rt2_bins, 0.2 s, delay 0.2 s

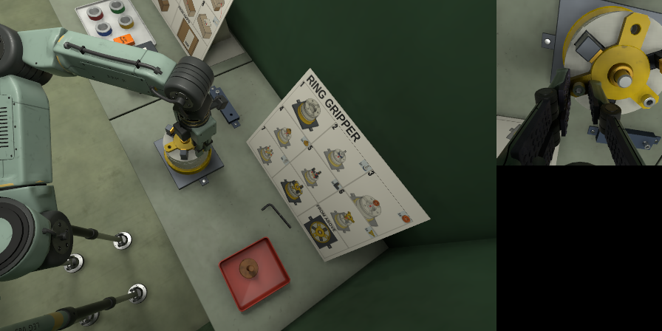R 608 99 127, 0 0 -100, -30 96 0, 19. Base. Camera 537 -190 760, 24 27 -93, 90 -42 11

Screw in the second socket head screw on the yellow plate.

0 127 128 128 128 128 217 215 128 128 128
